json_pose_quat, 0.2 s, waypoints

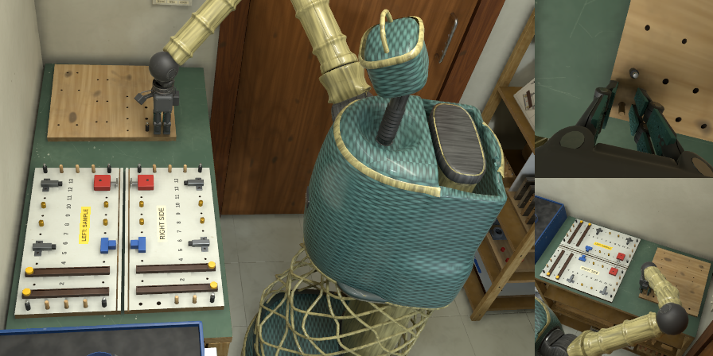R 637 -342 43, 0 -1 -100, 17 -99 1, 30. Base. Camera 479 1203 1472, -9 -69 -72, -99 -1 14
{"arm": {"position": [0.637, -0.342, 0.043], "rotation": [0.003, 0.997, 0.083, 0.002], "gripper": 0.030}, "base": [0.000, 0.000, 0.000]}

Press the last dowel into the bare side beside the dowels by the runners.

{"arm": {"position": [0.637, -0.342, 0.042], "gripper": 0.000}}
